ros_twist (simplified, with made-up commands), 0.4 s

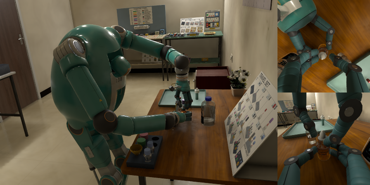R 443 74 27, 16 95 -28, 99 -17 0, 29, tips 0 -23 145, 12 22 146, -12 22 146. L 442 81 71, 0 0 -100, -73 68 0, 26, tips 0 22 146, 12 -21 147, -12 -21 147. Base. Camera 627 -1092 587, -32 88 -34, 95 31 -8

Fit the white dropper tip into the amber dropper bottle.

right_twist: {linear: {x: 0.000, y: 0.000, z: 0.000}, angular: {x: 0.00, y: 0.00, z: 0.00}}
right_gripper: {position: 0.014}
right_thumb: {thumb_x: 0.000, thumb_y: 0.000, thumb_z: 0.000}
right_index: {index_x: 0.000, index_y: 0.000, index_z: 0.000}
right_middle: {middle_x: 0.000, middle_y: 0.000, middle_z: 0.000}
left_twist: {linear: {x: 0.000, y: 0.001, z: -0.007}, angular: {x: 0.00, y: 0.00, z: 0.00}}
left_gripper: {position: 0.027}
left_thumb: {thumb_x: 0.000, thumb_y: 0.000, thumb_z: 0.000}
left_index: {index_x: 0.000, index_y: 0.000, index_z: 0.000}
left_middle: {middle_x: 0.000, middle_y: 0.000, middle_z: 0.000}
cmd_vel: {linear: {x: 0.000, y: 0.000}, angular: {z: 0.000}}
